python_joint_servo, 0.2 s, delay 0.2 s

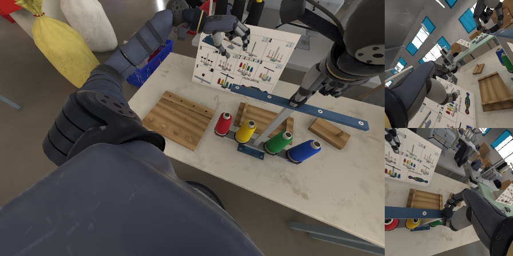R joints 111 16 -83 115 76 -101 102, 438 20 312, 2 1 -100, 100 -9 2, 24, tips 14 26 124, 24 65 125, 6 66 125, -10 43 56, -22 42 50. L joints 31 62 -11 103 114 -54 -41, 546 269 278, 36 -49 -79, -45 65 -61, 44, tips 15 -17 125, 24 -77 125, 6 -76 125, -10 -40 66, -22 -39 60. Torso joints 606. Base. Head 44 60. Camera 98 47 560, 36 35 -87, 70 -72 0
right.servo_j([1.936, 0.272, -1.448, 2.008, 1.334, -1.771, 1.779])
right.gripper.move(0.024)
right.move_thumb(0.014, 0.026, 0.124)
right.move_index(0.024, 0.065, 0.125)
right.move_middle(0.006, 0.066, 0.125)
right.move_ring(-0.010, 0.043, 0.056)
right.move_little(-0.022, 0.042, 0.050)
left.servo_j([0.538, 1.079, -0.192, 1.801, 1.982, -0.948, -0.720])
left.gripper.move(0.044)
left.move_thumb(0.015, -0.017, 0.125)
left.move_index(0.024, -0.077, 0.125)
left.move_middle(0.006, -0.076, 0.125)
left.move_ring(-0.010, -0.040, 0.066)
left.move_little(-0.022, -0.039, 0.060)
torso.move(0.606)
base.move(0.000, 0.000, 0.000)
head.move(0.769, 1.048)

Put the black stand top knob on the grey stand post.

right.servo_j([1.926, 0.314, -1.439, 2.033, 1.320, -1.707, 1.672])
right.gripper.move(0.033)
right.move_thumb(0.014, 0.021, 0.124)
right.move_index(0.024, 0.070, 0.125)
right.move_middle(0.006, 0.072, 0.125)
left.servo_j([0.541, 1.080, -0.193, 1.801, 1.981, -0.949, -0.717])
left.move_index(0.024, -0.077, 0.126)
left.move_little(-0.021, -0.039, 0.060)
head.move(0.767, 1.047)
